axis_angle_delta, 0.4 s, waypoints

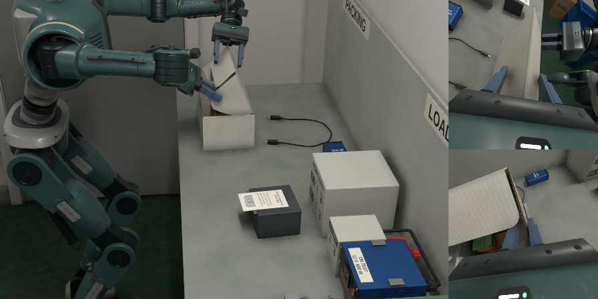R 466 -73 179, 82 -4 -58, -7 -100 -3, 20. L 511 74 224, -14 -76 -63, -98 1 21, 64. Base. Camera 343 -1815 1013, 7 86 -50, 100 -8 0

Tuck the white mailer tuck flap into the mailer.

right position: -0.2 0.0 0.1; rotation: -0.45 0.89 0.01 0.5; gripper: 2.5
left position: 0.2 0.1 -0.3; rotation: 0.64 -0.73 0.24 0.4; gripper: 6.4
base: 0.0 0.0 0.0
